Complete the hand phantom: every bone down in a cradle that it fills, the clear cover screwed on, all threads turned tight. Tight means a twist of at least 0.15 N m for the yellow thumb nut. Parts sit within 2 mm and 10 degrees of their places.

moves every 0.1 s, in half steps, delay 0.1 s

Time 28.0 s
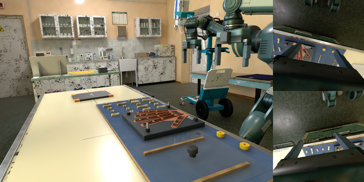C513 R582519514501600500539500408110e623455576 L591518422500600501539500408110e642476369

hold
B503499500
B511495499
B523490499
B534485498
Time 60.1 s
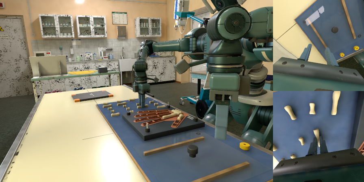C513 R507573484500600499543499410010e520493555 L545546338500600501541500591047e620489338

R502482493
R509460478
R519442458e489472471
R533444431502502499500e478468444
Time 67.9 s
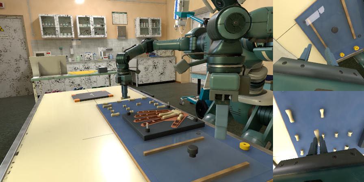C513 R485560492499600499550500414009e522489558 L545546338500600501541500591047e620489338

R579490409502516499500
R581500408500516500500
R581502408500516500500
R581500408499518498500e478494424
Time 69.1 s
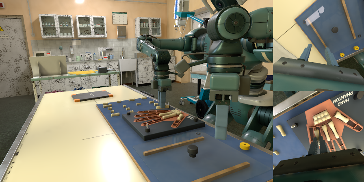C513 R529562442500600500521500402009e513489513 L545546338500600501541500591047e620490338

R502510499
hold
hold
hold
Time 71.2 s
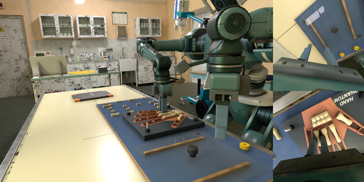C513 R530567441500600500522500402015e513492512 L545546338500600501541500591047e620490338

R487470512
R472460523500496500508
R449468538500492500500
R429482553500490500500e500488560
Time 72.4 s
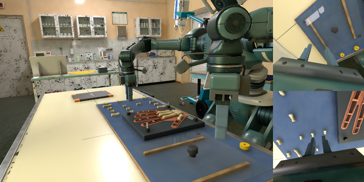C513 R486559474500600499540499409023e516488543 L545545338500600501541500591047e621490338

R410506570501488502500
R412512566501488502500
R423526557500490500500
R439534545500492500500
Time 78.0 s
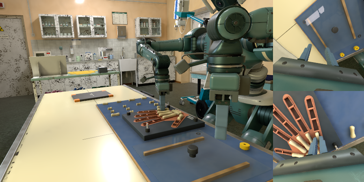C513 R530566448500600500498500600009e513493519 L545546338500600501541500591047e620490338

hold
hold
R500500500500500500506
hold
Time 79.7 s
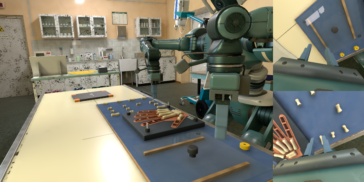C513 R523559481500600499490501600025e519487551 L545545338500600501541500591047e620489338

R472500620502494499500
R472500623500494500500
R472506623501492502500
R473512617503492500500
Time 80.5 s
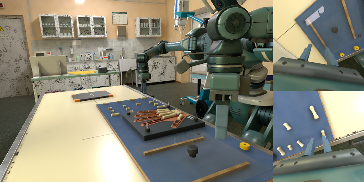C513 R511565529500600499480501598025e554493590 L545546338500600501541500591047e621489338

R496524515
R498512504
hold
R502502499
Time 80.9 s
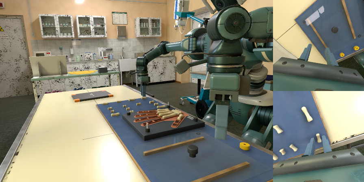C513 R510569531500600500479500598025e554493590 L545546338500600501541500591047e621489338

hold
R500500500
hold
R500508500500498500500
R500516500500496500497
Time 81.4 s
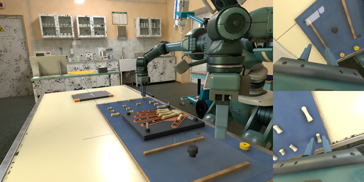C513 R510569531500600500479500598025e554493590 L545546338500600501541500591047e620489338

R500518500
R500514500500500500495
hold
R499502498500500500490
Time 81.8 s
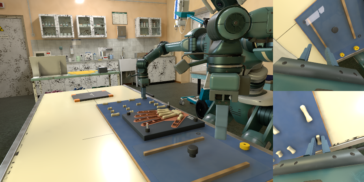C513 R510572531500600500478500598019e553494589 L545546338500600501541500591047e620489338

R499502498
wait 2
R500500500500500500497
R502494499
R501482494500498500500
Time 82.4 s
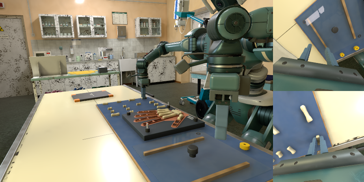C513 R510572531500600500478500598011e553494589 L545546338500600501541500591047e620489338

R504460479500494500500
R511444457500492500500
R518444427500486500500
R524458405502480499500e435480456 Le501500502
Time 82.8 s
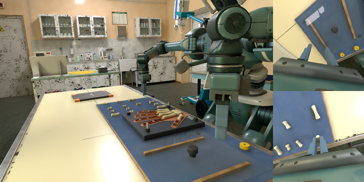C513 R512563524499600500473500596011e552493588 L545546338500600501541500591047e620489338

R526476391502476499500e417476435
R527492383500476500500e412480421
R530500380499476498500e414486407
R530500380499474498500
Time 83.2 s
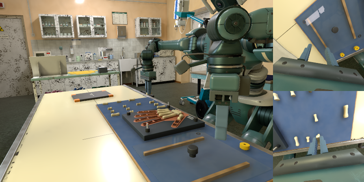C513 R518559500500600501456499590011e535489575 L545546338500600501541500591047e620490338

R528500380498474501500
R528500380498476501500
R528500380500476500500e451494374
R529500379499474498500e464494375
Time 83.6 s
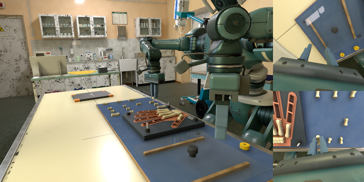C513 R525559471500600501438499578011e516487543 L545546338500600501541500591047e620490338

R529500379497474500500e477498375
R530498380498476501500
R528498380500474500500
R528500380500474500500
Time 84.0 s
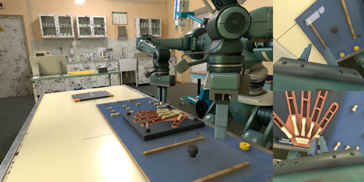C513 R532559444500600501424499565011e513488515 L545546338500600501541500591047e620490338

R529500381498476501500
R526502388498476501500e529508391
R523504403497480500500e530510410
R517510425497484500500e527514433
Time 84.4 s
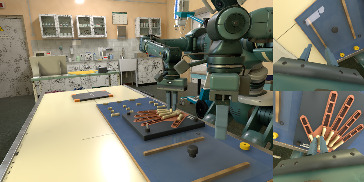C513 R538559422500600501415500552011e517490496 L545546338500600501541500591047e620490338

R508518454498490501500e519514458
R502522479e510510480
R500518493500498500500
R500510500
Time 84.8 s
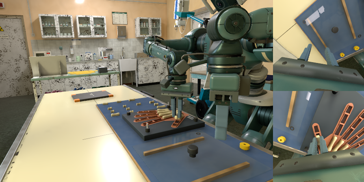C513 R540563413500600500412500547011e522492485 L545546338500600501541500591047e620490338

hold
hold
R500500500
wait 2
R500506500
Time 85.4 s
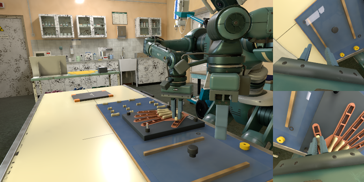C513 R540563413500600500411500546011e522493485 L545546338500600501541500591047e620490338

R501514502
R501516502
R500512500
R500508500
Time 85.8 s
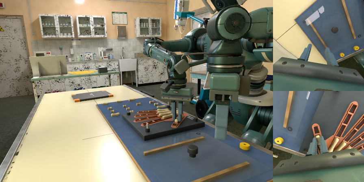C513 R540566413500600500411500546011e522494485 L545546338500600501541500591047e620490338

hold
R500502500
hold
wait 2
R500500500500500500506
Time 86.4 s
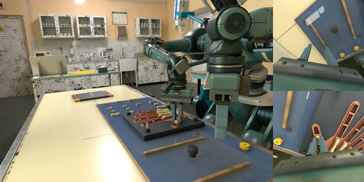C513 R540567413500600500411500546011e522495485 L545546338500600501541500591047e620490338

hold
hold
hold
R498496501
R500488503
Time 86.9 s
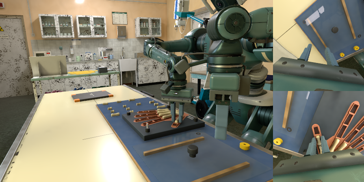C513 R540567413500600500411500546017e522495485 L545546338500600501541500591047e620490338

R500476513500504500500
R497462530500510500500
R492462553500518500508
R488476581500526500500
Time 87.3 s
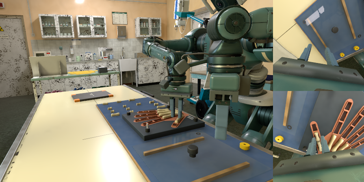C513 R540562417500600500413500549017e520492488 L545546338500600501541500591047e620490338

R486490602500532500500e470478594
R485498614500536500500
R484500619502538499500
R485502621502540499500
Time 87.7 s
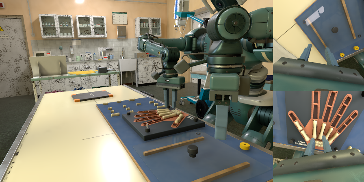C513 R536558438499600500427500568025e514488508 L545546338500600501541499591047e620490338

R484502619500540500500
R484500619500538500500e513492625
R484504619502538499500e525496624
R484510619502538499500e537502627
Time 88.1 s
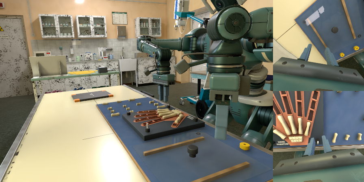C513 R533558464499600499450500587025e514487535 L545546338500600501541499591047e621490338

R485520611502534499500
R488528594502530499500
R491536569502522499500
R494536542501514502500
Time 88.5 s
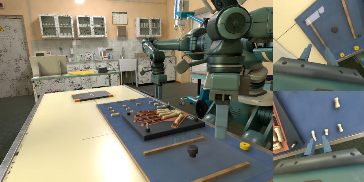C513 R530562487500600499474501597025e524489561 L545546338500600501541500591047e621490338

R497528520501506502500
R500518507
R498508501
hold
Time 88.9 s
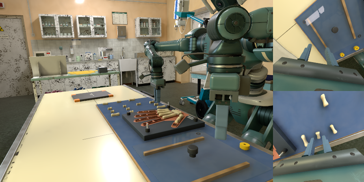C513 R529568493500600500480500598025e527492566 L545546338500600501541500591047e621490338

hold
hold
R500508500
R500518500500500500497
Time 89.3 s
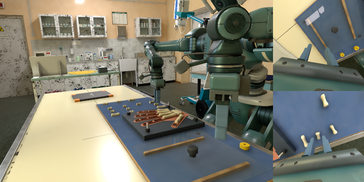C513 R529569493500600500480500598025e527492566 L545546338500600501541500591047e620490338

R500518500
R500512500
R500508500
R500504500500500500487
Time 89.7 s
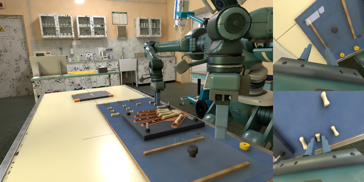C513 R529572493500600500480500598022e526494565 L545546338500600501541500591047e620490338

R500502500
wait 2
R500500500
R500494500
R501484494500504500500
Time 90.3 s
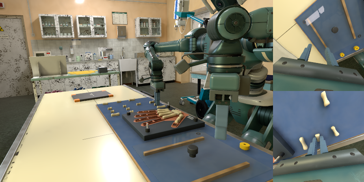C513 R529573493500600500480500598011e526494565 L545546338500600501541500591047e620490338

R502464479500514500500
R503446460500528500500e481474467
R504444435500548500500e466472438
R506454411500566500500e457480415
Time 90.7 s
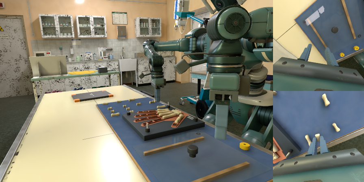C513 R529565489500600500492500600011e524491562 L545546338500600501541500591047e620490338

R507474395500578500500e456490391
R508490387500584500500e462498379
R509498381500588500500e472506379
R509500381497588500500e483508380 Le501498502
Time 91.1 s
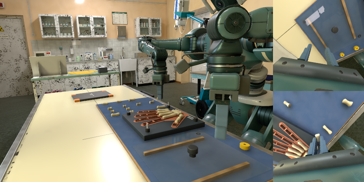C513 R531559467500600501546500589011e515488539 L545545338500600501541500591047e620490338

R507498382498588501500e494506388
R507498382498588501500e504506388
R509502381498588501500e514512388
R507502382497588500500e524510388
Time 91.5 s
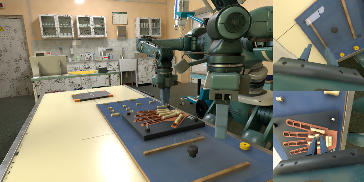C513 R533558441500600500591500542011e513489512 L545545338500600500541500591047e620489338

R507500385497586500500
R504500392498582501500
R506506411500568500500
R503512433498550501500
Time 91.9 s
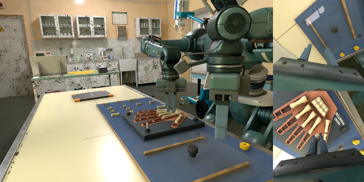C513 R535558416500600500598500478011e520492489 L545546338500600501541500591047e620490338

R499518461498530501500
R497522482498514501500
R498518494498506501500
R499510498
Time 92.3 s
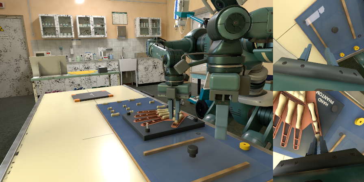C513 R536562406500600500589500454011e525495479 L545546338500600501541500591047e620490338

hold
hold
hold
R501508502
R501514502
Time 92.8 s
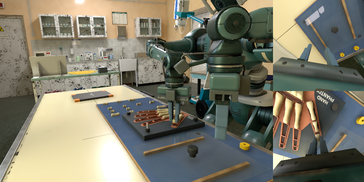C513 R536563405500600500588500453011e525496479 L545546338500600501541500591047e620490338

R500516500
R499512498
R500508500
R500506500
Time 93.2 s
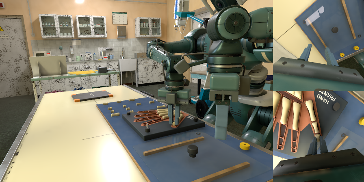C513 R536566405500600500588500453011e525498479 L545546338500600501541500591047e620490338

hold
hold
hold
R500500500500500500506
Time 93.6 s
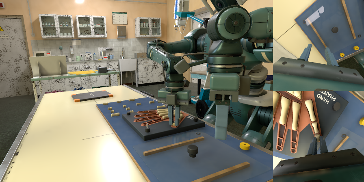C513 R536567405500600500588500453011e525498479 L545546338500600501541500591047e621490338

Re500492500
hold
R500500500
R498496501
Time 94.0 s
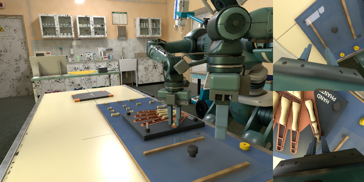C513 R536567405500600500588500453017e525497479 L545546338500600501541500591047e620490338

R498488501
R490476507500504500500
R477462520500508500500
R456464535500514500507
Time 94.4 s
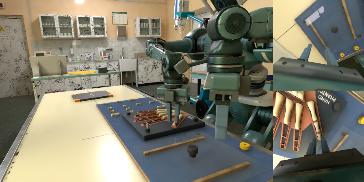C513 R534563407500600500587500452017e525496480 L545546338500600501541500591047e620490338

R435476551500522500500
R422490563502526499500
R414496572502530499500e471492571
R409500575500532500500e477490572
